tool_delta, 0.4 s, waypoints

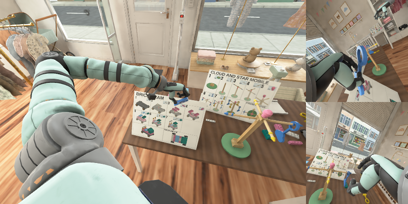R 487 309 108, -9 81 58, 67 -38 64, 22, tips 13 15 90, 14 63 91, 6 36 62. L 117 386 374, 40 90 -16, -91 37 -19, 0, tips 15 -28 91, 16 -45 92, 5 -37 57. Base. Head 42 44. Camera 750, -2 72 70, 100 3 0

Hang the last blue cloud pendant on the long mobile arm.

R501499500500500500501t500500500i500500500m500500500 L500501499500500500499t501497499i500503499m500500500 B523467531 E500500
